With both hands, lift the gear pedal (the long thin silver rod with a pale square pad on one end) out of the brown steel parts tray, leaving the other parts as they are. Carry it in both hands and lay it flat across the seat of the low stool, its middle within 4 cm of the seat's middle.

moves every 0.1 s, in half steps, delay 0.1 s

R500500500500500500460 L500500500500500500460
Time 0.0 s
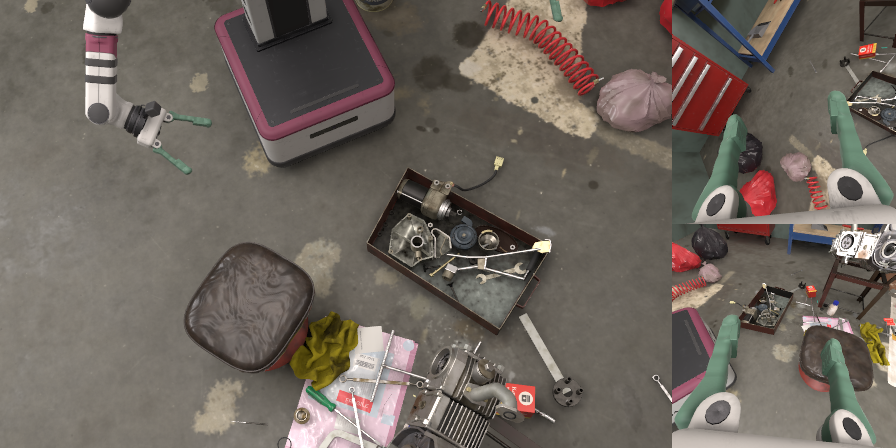C568 R397891450587541472463516409100e364818499 L600840495548550428413534465100e557792589

R515500494498498499460 L498502494497498503460
R539500485498494499460 L498506484494494508460
R562498477495490497500 L497510474491490513500
R578496468493488498460 L495514468488486518460
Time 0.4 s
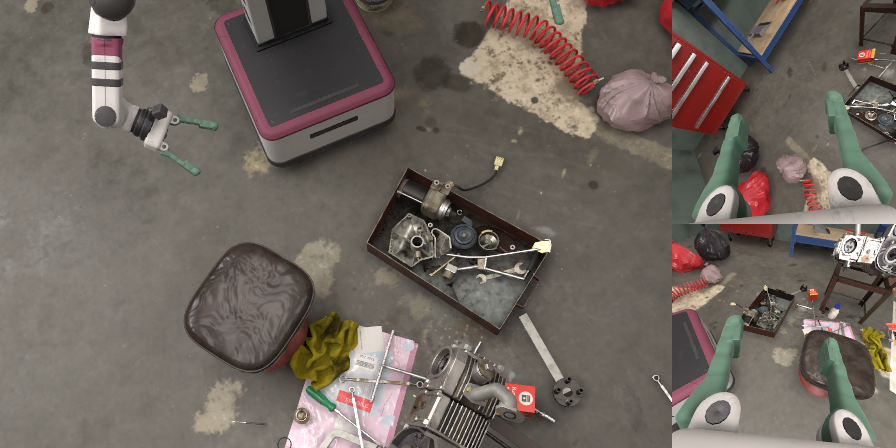C568 R403891448588539474466515407090e366819498 L600841493548549428412529461091e556794588

R589494467493488498460 L494516464487486520460
R594490466493488496463 L493516460487486520460
R595488468493488496500 L491516461487486520460
R595486468491488498500 L489516459487486522461
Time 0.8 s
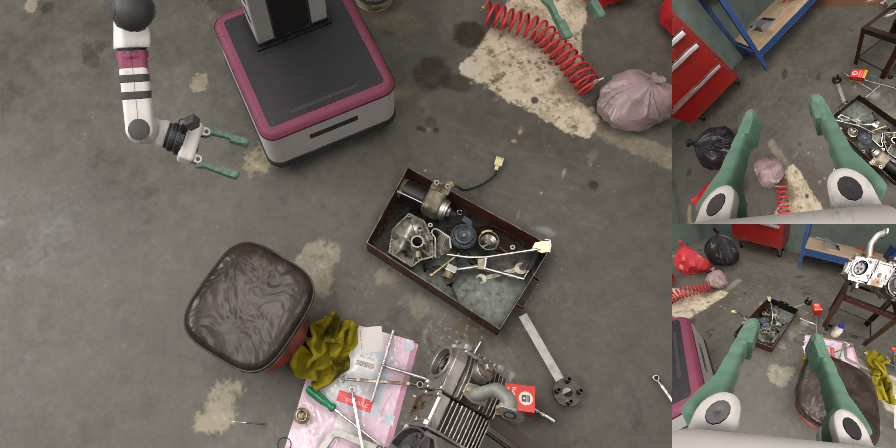C568 R423889441591535480475510404055e376821493 L598845484549549428414511450055e554802581

R593484470492488500500 L488516458487486522500
R594480472492490500500 L488514458487486522500
R594476472491490498500 L486514456489486522500
R595474474489490499500 L486514456489488522500
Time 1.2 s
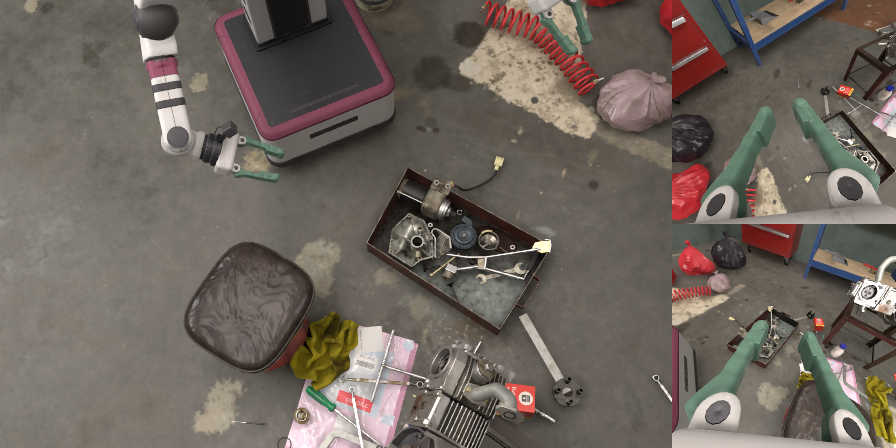C568 R447884434593533487485503401040e390823486 L595849473548551428421489439021e551810569

R593472477490490501500 L483514455489488522500
R593468477490490501500 L482514455490488524500
R594466480490490501500 L482512455490488524500
R593466483490490501500 L481512453490488524500
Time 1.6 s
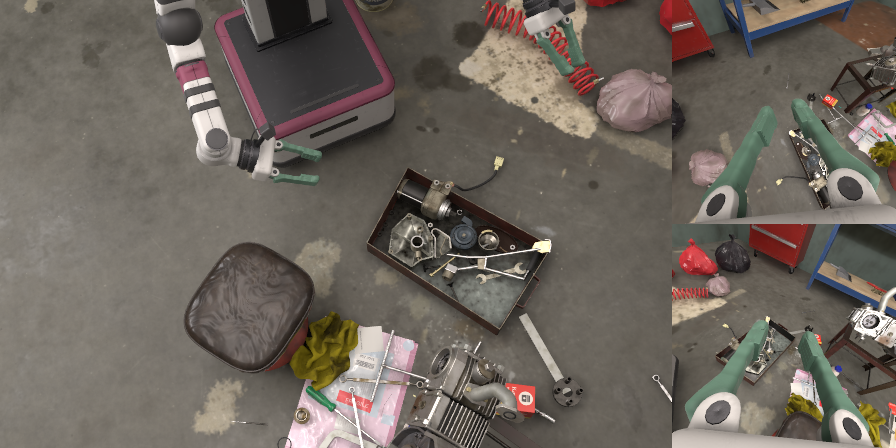C568 R465878429594532491492496400040e400822483 L592851464546553429429473435021e549813562

R591462485490492501500 L479512454492488523500
R590460488490492501500 L477512454492488523500
R590456488488492501500 L475510455492488523500
R589454492488492501500 L473510454492488523500
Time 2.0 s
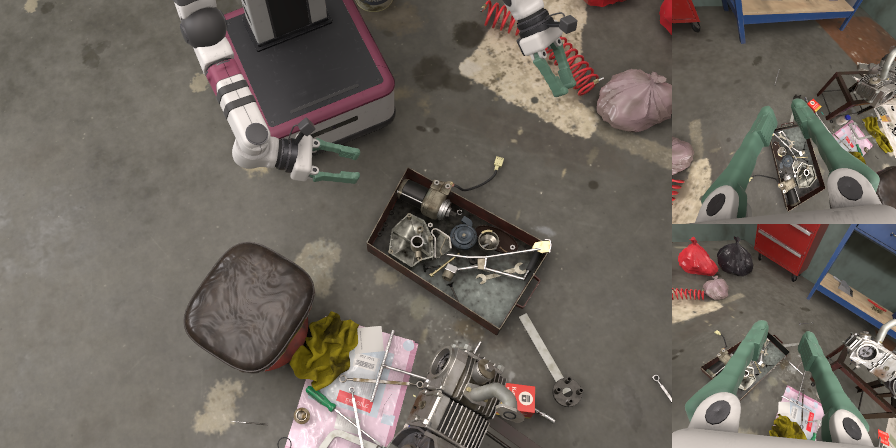C568 R486870426595532495499488401040e413819479 L587854454543556429442456431021e546815551

R588452495488494503500 L473510454494488522500
R588450497488494503500 L473508454494488522500
R587448499488494501500 L471506454494488522500
R584446504486494502500 L469506457494488522500
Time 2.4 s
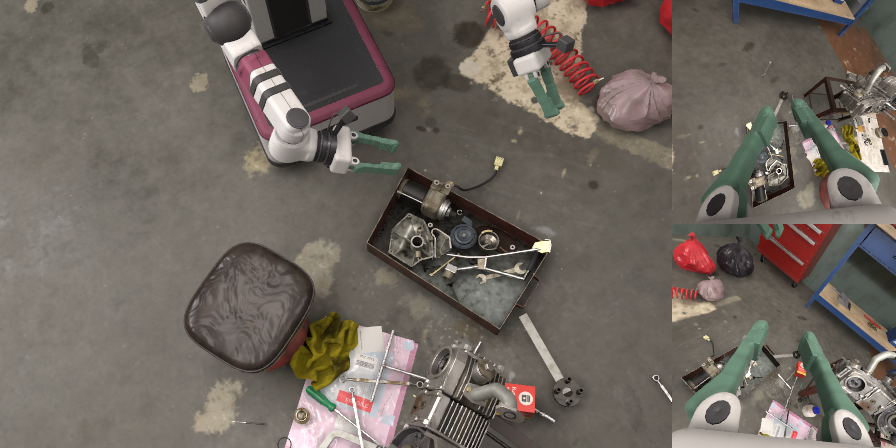C568 R506859425594533497504479402040e426814477 L581856443539559430458444429021e542815541

R581444507486494502500 L467506457494488522500
R577446508486496502500 L468506459496490522500
R569450508488496501500 L472504464497490519500
R556456509490496501500 L475502470496492516500
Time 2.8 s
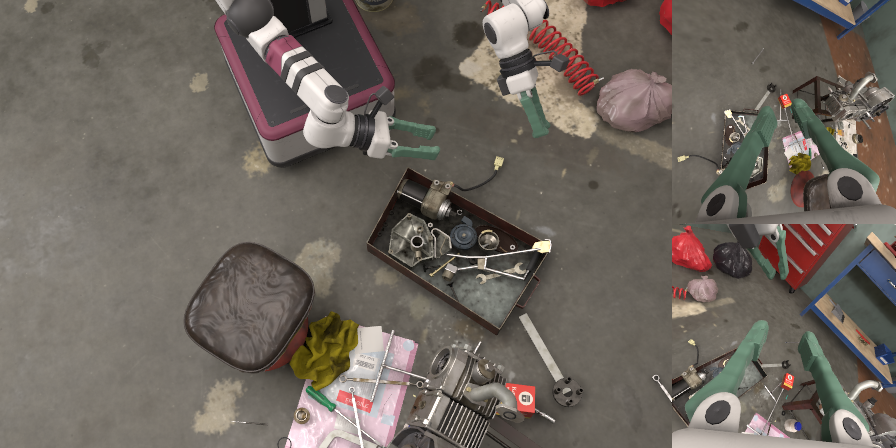C568 R525845427594535497509468406040e440806477 L574858433535563431476434428021e539813529

R546464508492498500500 L479500475497494513500
R536470509492498502500 L485500481499494511500
R522482506 L489500489500496506500
R509492502
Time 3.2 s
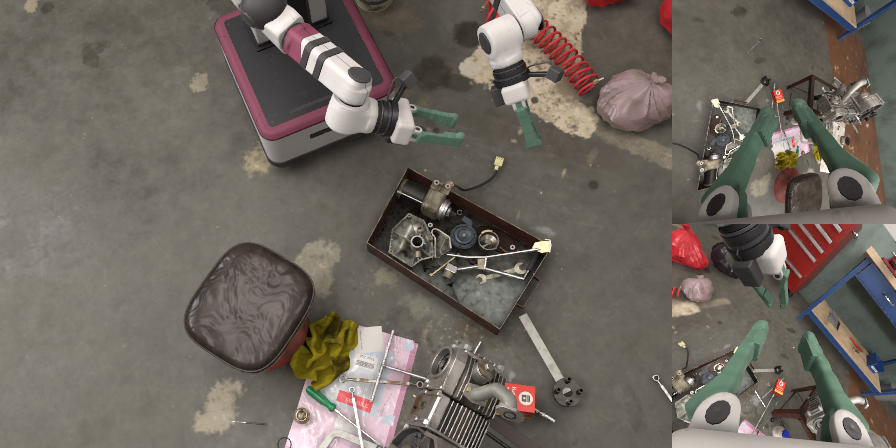C568 R533839428593535497511463408040e445802477 L570858429533565431485432428021e537812524

hold
R498500501499500498500
hold
hold
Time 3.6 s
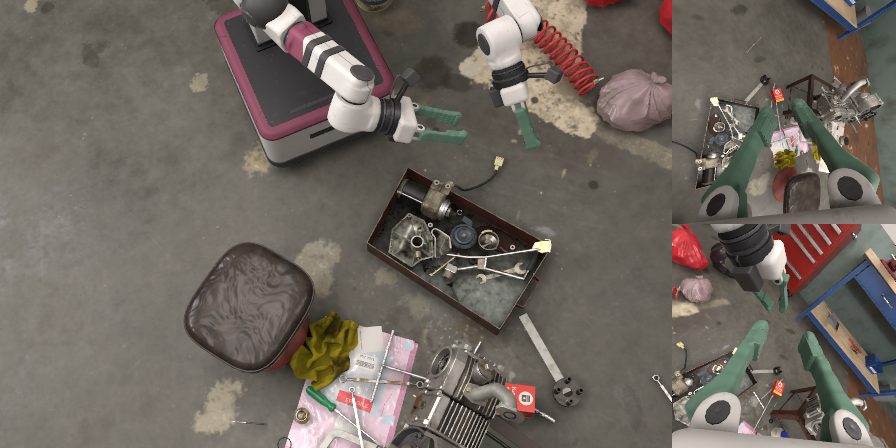C568 R533839428594535497511462408040e445802477 L570858428532565431485432428021e537812524

R500502500 L500502500
R500506500e501508502 L500506500e500506500
R500512500e501516502 L500512500e500514500
R500520500e501522502 L500518500e501520502
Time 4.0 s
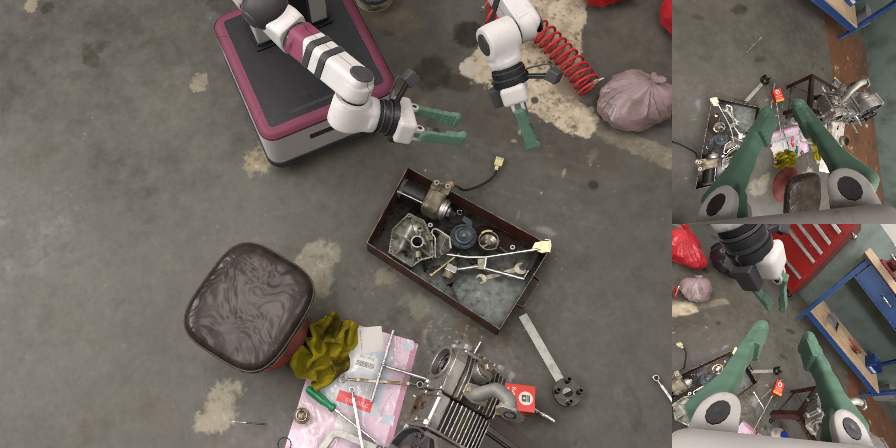C568 R533840428594535497511462408040e445804477 L570860428532565431485432428021e537813524

R500526500e501526502 L500524500e501526502
R500532500e501532502 L500532500e500532500
R500536500e500538500 L500538500e500538500
R500542500e500540500 L500542500e500540500
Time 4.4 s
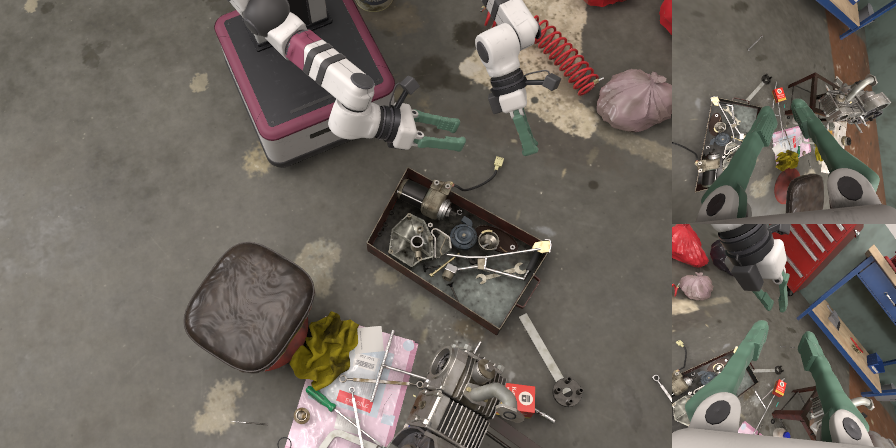C568 R533846429594535497511462408040e445809477 L570866429533565431485432428021e537818524

R500548500e501538498 L500548500e499540498
R500550500e501536496 L500550500e499540498
R499546498e501538498 L500544500e499540498
R499542498e500540500 L500542500e500542500
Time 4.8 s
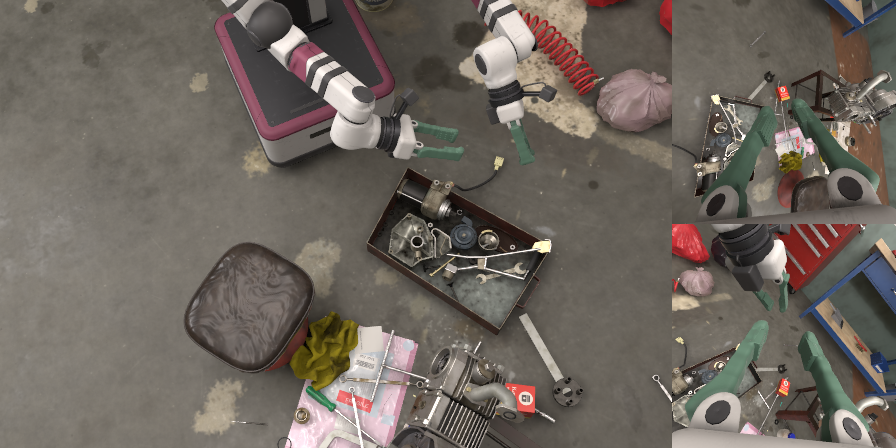C568 R533857429594535497511462408040e445817477 L570876429532565431485432428021e537827524

R500538500e501542502 L500540500e500542500
R500538500e501542502 L500540500e500542500
R500540500e501542502 L500540500e500542500
R500542500e501542502 L500540500e501542502
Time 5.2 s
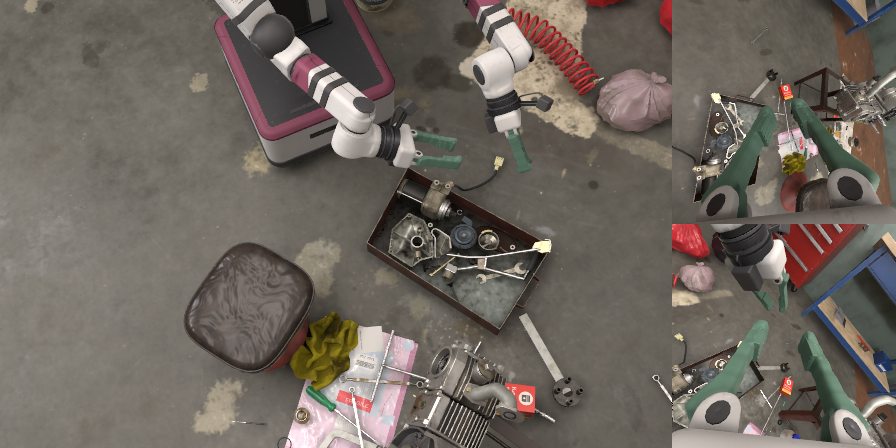C568 R533866428594535497511462408040e445827477 L570886428533565431485432429021e537836524

R500542500e501542502 L500542500e500542500
R500542500e500542500 L500544500e500542500
R500544500e500542500 L500544500e500542500
R500544500e500540500 L500544500e500542500
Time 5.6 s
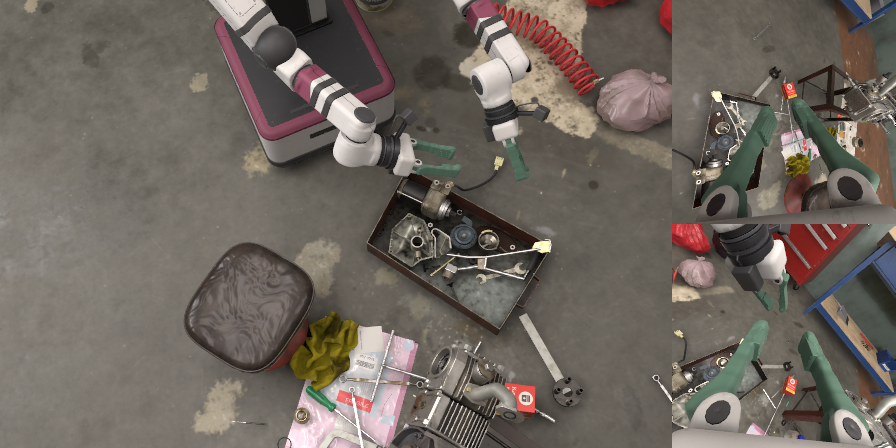C568 R533876428594535497511462408040e445836477 L570895428533565431485432428021e537846524

R500540500e501542502 L498540501e501542502
R500538500e501542502 L498538501e501542502
R500542500e500540500 L501542502e500542500
R500540500e501542502 L500540500e500540500
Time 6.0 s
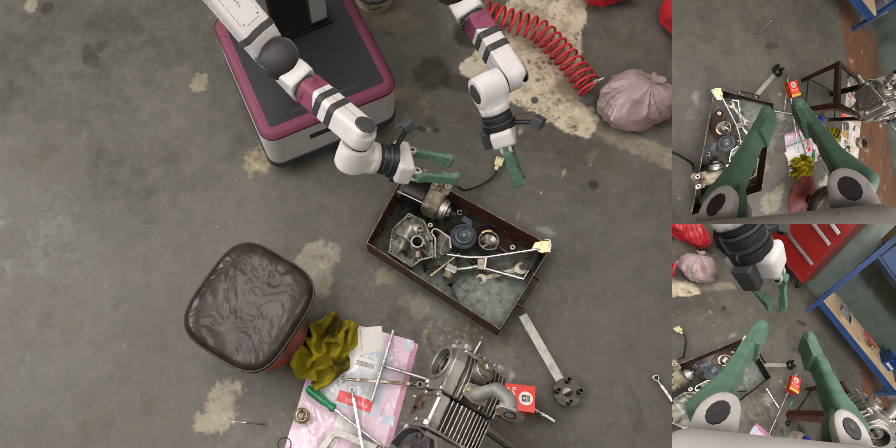C568 R533887428594535497511462408040e445848477 L570906429532565431485432428021e537858524

R500538500e501542502 L500538500e500540500
R500542500e500540500 L500540500e500540500
R500542500e500542500 L500540500e500542500
R500542500e501542502 L500542500e500542500
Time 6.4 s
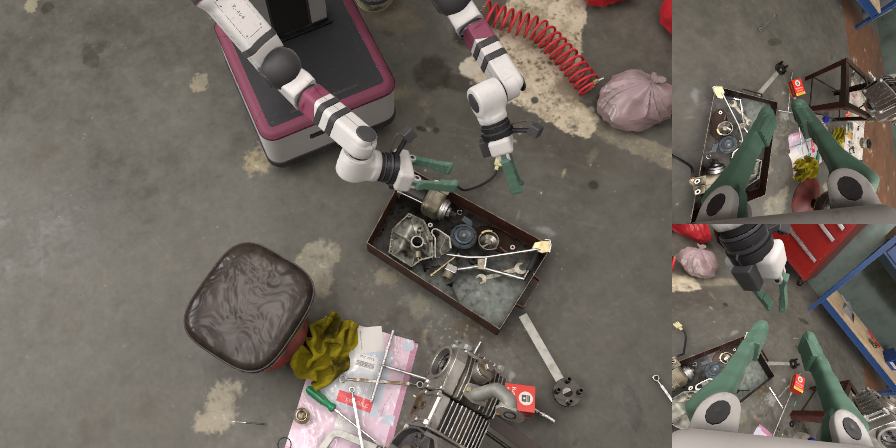C568 R533895428594535497511462408040e445855477 L570914429533565431485432428021e537865524

R500540500e501542502 L500540500e500540500
R500540500e500542500 L500542500e500540500
R500542500e500540500 L500542500e500540500
R500540500e501542502 L500540500e500540500
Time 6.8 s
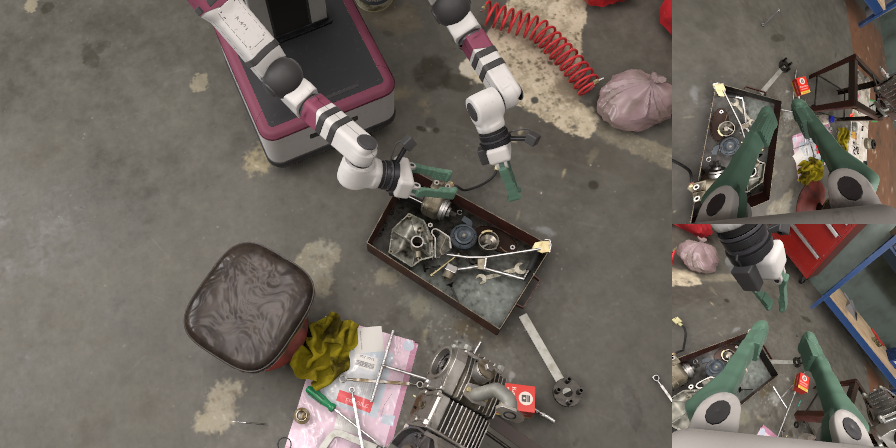C568 R533904428594535497511462408040e445864477 L570923428533565431485432428021e537874524

R500540500e501542502 L500540500e500542500
R500540500e501542502 L500540500e501542502
R500542500e500542500 L500542500e500542500
R500542500e501542502 L500542500e500542500
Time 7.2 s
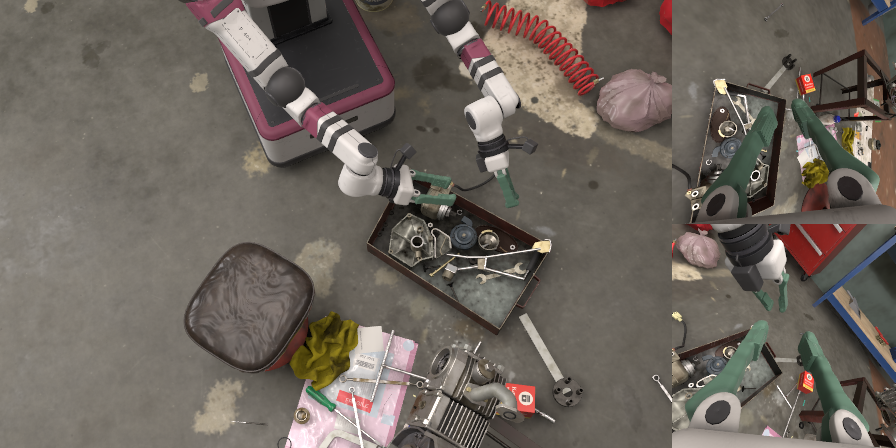C568 R533913428594535497511462408040e445874477 L570933428532565431485432428021e537883524

R500542500e501542502 L500542500e500542500
R500542500e501542502 L500540500e501542502
R500542500e500542500 L500542500e500542500
R500542500e500542500 L500542500e500542500
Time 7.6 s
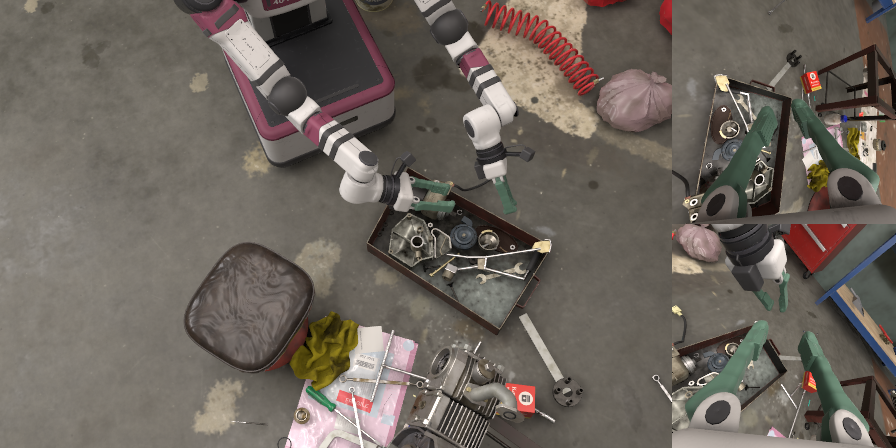C568 R533923428594535497511462408040e445883477 L570942428532565431485432428021e537893524

R500542500e500542500 L500542500e500542500
R500542500e501542502 L500542500e500542500
R500538500e501544502 L500540500e501542502
R500534500e499546504 L500534500e501542504
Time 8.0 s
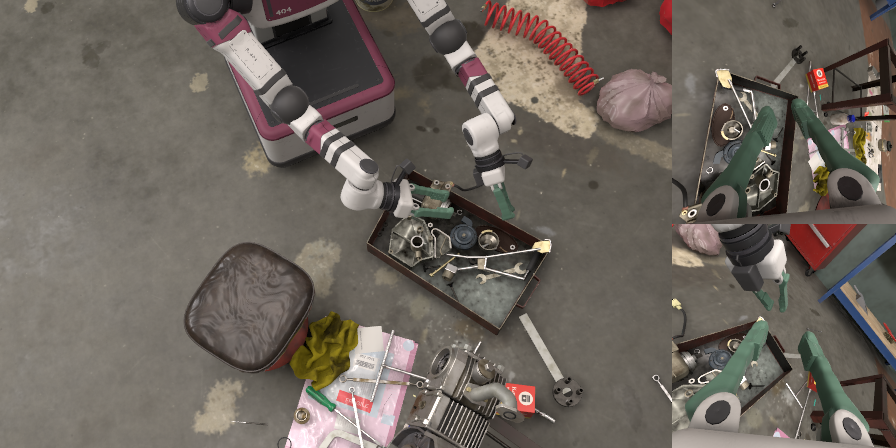C568 R533932428594535497511462408040e445893477 L570952428532565431485432428021e537902524

R500528500e500544506 L501526502e501540504
R500522500e499532504 L500520500e501528504
R500514500e501518502 L500514500e500516500
R498510501 L500508500
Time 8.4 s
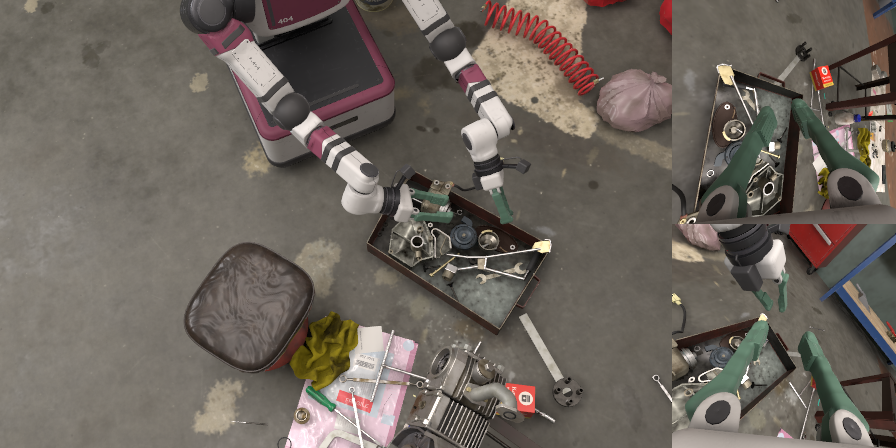C568 R533938428594535497511462408040e445902477 L570957429532565431485432428021e537911524

hold
hold
R500500500
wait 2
R500502500 L500502500
R500510500e501510502 L500510500e500510500
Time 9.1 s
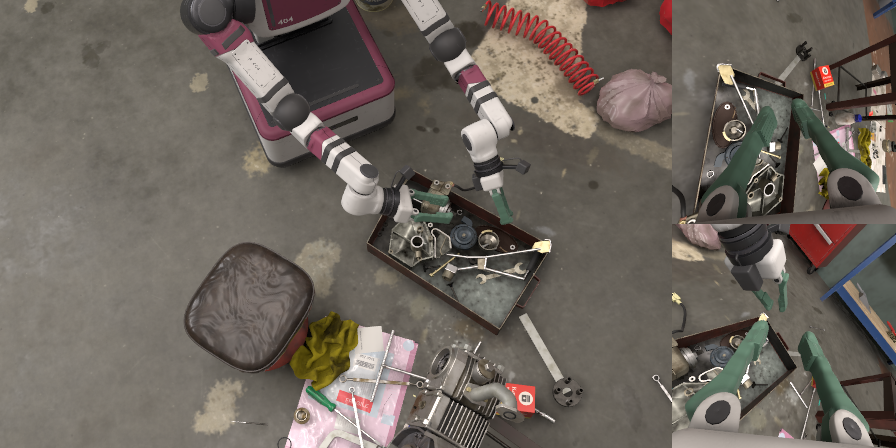C568 R533939428594535497511462408040e445902477 L570958429533565431485432428021e537912524

R500520500e501524502 L500520500e500522500
R501532502e501534502 L500532500e500534500
R500542500e500538500 L500540500e500538500
R500550500e501538496 L500550500e498542499
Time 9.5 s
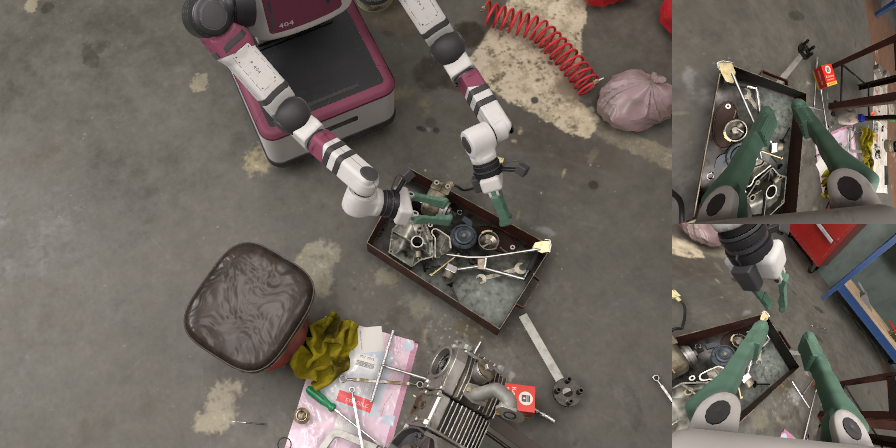C568 R533943428594535497511462408040e445907477 L570962429533565431485432428021e537916524

R500550500e501536496 L500552500e497542497
R500544500e501538498 L500544500e499540498
R499540498e500540500 L500538500e500540500
R500540500e500542500 L500540500e500542500
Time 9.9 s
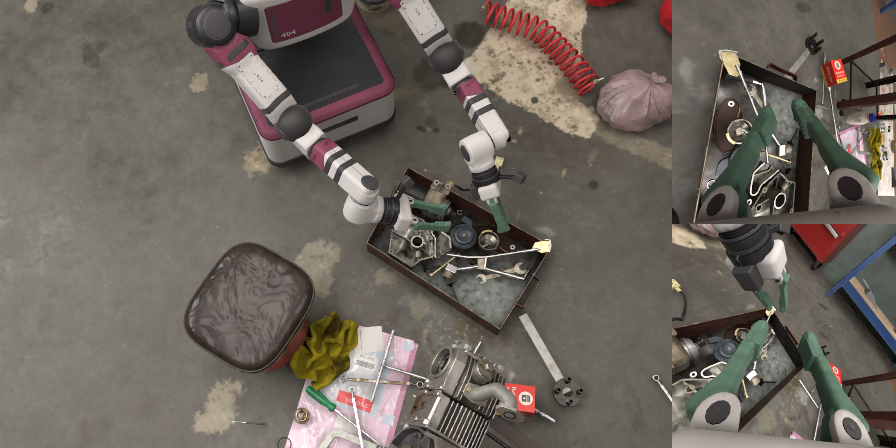C568 R533955428594535497511462408040e445918477 L570974428532565431485432429021e537927524

R500540500e501542502 L500542500e500542500
R500540500e501542502 L500540500e500542500
R500540500e501542502 L500540500e500542500
R500544500e500540500 L500544500e500542500
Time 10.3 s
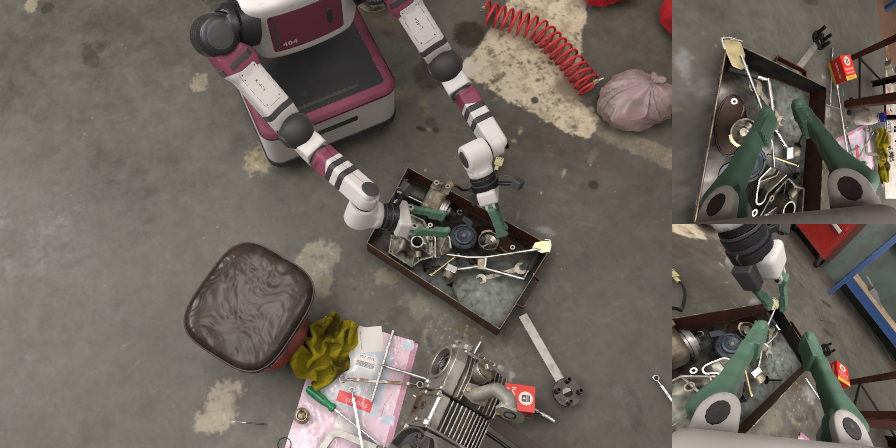C568 R533963428594535497511462408040e445925477 L570982428532565431485432429021e537934524

R500542500e500542500 L500542500e500542500
R500540500e501542502 L500540500e500542500
R500540500e501540502 L500540500e500542500
R500540500e501540502 L500540500e500542500
